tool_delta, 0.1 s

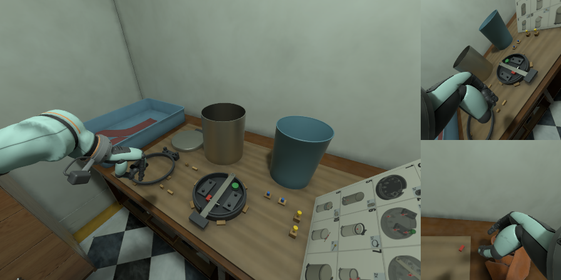R 582 314 295, -16 91 39, 92 0 38, 19, tips 13 18 105, 13 61 105, 5 37 62. L -203 317 301, 0 100 0, -71 0 -71, 0, tips 18 -37 67, 14 -41 105, 5 -36 62. Base. Camera 1332, -3 56 83, 100 5 0

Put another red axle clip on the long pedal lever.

R496515551500500500501t500500500m500500500 L500500500500500500500t501500500i500500500m500500500 B500500500
